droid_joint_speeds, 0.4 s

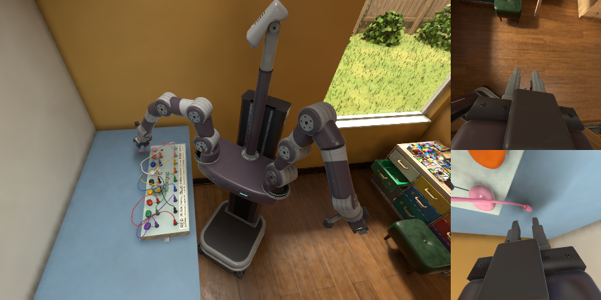R joints 82 11 71 65 -72 12 -89, 85 -661 68, -13 -49 -86, 97 -23 -1, 28. L joints 62 6 -5 141 113 -35 -66, 111 530 282, -30 55 -78, 87 50 1, 25. Torso joints 666. Base. Camera 712 248 1043, -63 -32 -70, -50 87 5

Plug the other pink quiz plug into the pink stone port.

[0.17, 0.19, 0.02, -0.10, -0.37, -0.42, -0.34, 0.70, 0.00, 0.00, 0.00, 0.00, 0.00, 0.00, 0.00, 0.74, 0.000, 0.000, 0.000, 0.000]
